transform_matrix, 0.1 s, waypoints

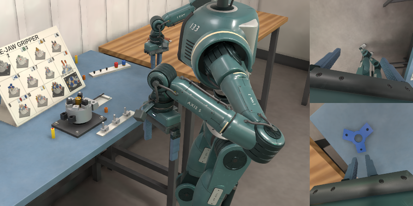R 231 -495 66, 0 0 -100, 79 61 0, 22. L 232 420 238, -1 -1 -100, 58 -82 0, 110. Base. Camera 273 1456 945, -2 -87 -48, -100 1 3
right matrix: -0.607 0.795 0.001 0.231 0.795 0.607 -0.001 -0.495 -0.002 0.000 -1.000 0.066; gripper: 0.022
left matrix: 0.817 0.577 -0.011 0.232 0.577 -0.817 -0.005 0.420 -0.012 -0.002 -1.000 0.238; gripper: 0.110
base: 0.000 0.000 0.000

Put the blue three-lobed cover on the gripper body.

right matrix: -0.617 0.787 -0.003 0.231 0.787 0.617 0.003 -0.495 0.004 -0.001 -1.000 0.066; gripper: 0.040
left matrix: 0.817 0.577 -0.011 0.232 0.577 -0.817 -0.005 0.420 -0.012 -0.002 -1.000 0.237
base: 0.000 0.000 -0.001
